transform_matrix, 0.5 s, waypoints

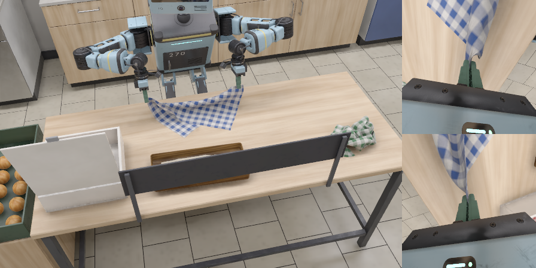R 435 -266 123, 27 1 -96, 96 -2 27, 2. L 438 225 122, 27 0 -96, -96 1 -27, 2. Base. Camera 1964 -249 1386, -69 12 -71, 20 98 -3
right matrix: 0.013 0.963 0.271 0.435 1.000 -0.016 0.009 -0.266 0.013 0.271 -0.963 0.123; gripper: 0.002
left matrix: -0.008 -0.964 0.266 0.438 -1.000 0.008 0.000 0.225 -0.002 -0.266 -0.964 0.122; gripper: 0.002
base: 0.000 0.000 0.000

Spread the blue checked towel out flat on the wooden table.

right matrix: 0.015 0.984 0.180 0.399 1.000 -0.017 0.012 -0.266 0.015 0.180 -0.984 0.074; gripper: 0.000
left matrix: -0.009 -0.984 0.180 0.403 -1.000 0.009 0.002 0.225 -0.004 -0.180 -0.984 0.073; gripper: 0.000
